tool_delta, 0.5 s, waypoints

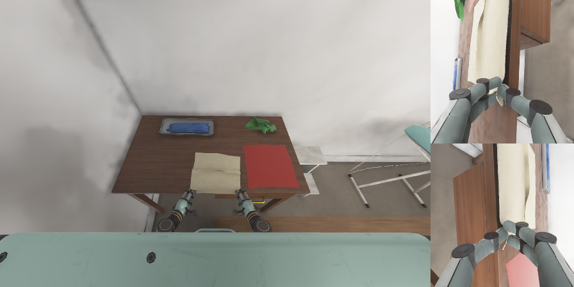R 142 810 226, -26 55 79, 0 -82 57, 0, tips 0 -1 144, 12 9 147, -12 13 145. L -112 807 226, 33 54 77, 0 82 -57, 0, tips 0 2 145, 12 -9 148, -12 -8 145. Base. Head 0 55. Camera 1630, 1 82 57, 100 -2 0

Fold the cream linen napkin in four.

R500529497508505503501t500504498i500492497m500498499 L501473498492502497500t500485492i500518492m500510496 B500500500 E500500
